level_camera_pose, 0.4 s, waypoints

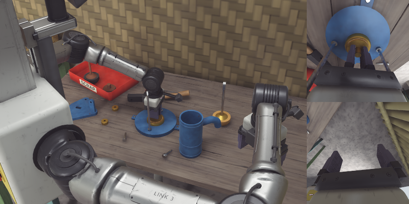R 243 726 700, 0 100 0, 61 0 -80, 94. L -34 1029 1235, 0 100 0, -38 0 -93, 17. Base. Camera 1083, -3 62 79, 100 4 0
R561681425500600500561500420094 L492757559500600500462500407017 B500500500

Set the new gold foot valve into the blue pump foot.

L492757559500600500461500408031
